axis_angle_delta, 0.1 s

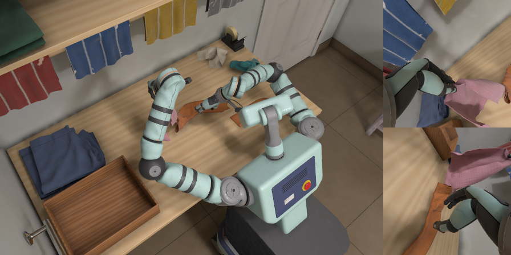R 504 60 948, 32 -12 -94, 34 94 0, 43, tips 12 11 104, 18 68 105, 3 67 105. L 566 257 1115, 2 0 -100, -99 -14 -2, 0, tips 13 -30 105, 18 -41 105, 3 -39 106. Base. Camera -122 625 2052, 44 -34 -83, -60 -80 2

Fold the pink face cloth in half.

right position: 0.0 -0.3 0.0; rotation: 0.28 0.66 -0.70 2.9; gripper: 4.4; thumb: 0.0 0.0 0.0; index: 0.0 0.0 0.0; middle: 0.0 0.0 0.0
left position: 1.5 0.0 -0.6; rotation: -0.03 0.04 -1.00 2.5; thumb: 0.5 -3.8 -2.1; index: -0.3 2.3 -1.4; middle: 0.2 1.3 -0.8
base: 0.0 0.0 0.0
